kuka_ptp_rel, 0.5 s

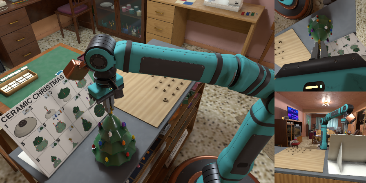R joints -20 -9 91 0 97 40, 526 169 273, 0 0 -100, 34 94 0, 6. Camera 227 590 812, 31 -67 -67, -91 -41 -1

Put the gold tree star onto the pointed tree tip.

GRIP(17.6)
